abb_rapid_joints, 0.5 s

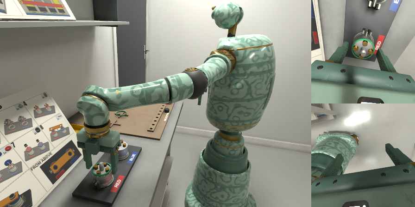R joints -7 13 5 135 122 163 97, 286 -295 767, 0 0 -100, 28 -96 0, 110. L joints 116 93 -114 48 126 -101 -89, 274 778 920, 0 0 -100, -97 -26 0, 73. Torso joints 286. Base. Camera -87 1119 1331, 43 -81 -39, -88 -48 3
T_ROB_R: MoveAbsJ [-7.5,12.8,5.5,134.8,122.3,162.7,96.6], vmax, fine, tool0;
T_ROB_R: g_MoveTo 110.0;
T_ROB_L: MoveAbsJ [116.3,93.2,-113.9,48.3,125.5,-101.4,-88.5], vmax, fine, tool0;
T_ROB_L: g_MoveTo 73.0;
Set_torso [286.4];
Set_base [0.0,0.0,0.0];

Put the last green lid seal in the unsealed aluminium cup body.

T_ROB_L: MoveAbsJ [119.1,95.4,-106.0,55.6,123.2,-112.3,-76.4], vmax, fine, tool0;
